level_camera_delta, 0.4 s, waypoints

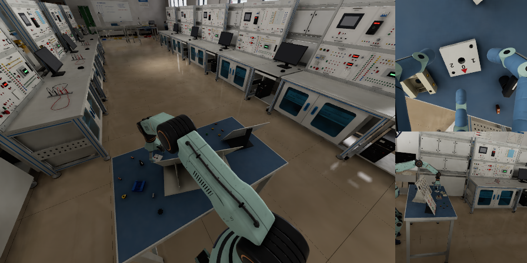R -275 704 537, -1 100 1, -90 0 -43, 79, tips 0 -47 147, 41 24 147, -41 24 147. Base. Camera 748, 0 68 74, 100 0 0

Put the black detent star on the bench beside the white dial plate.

R455479408500519500463t500522500i482490500m518489500
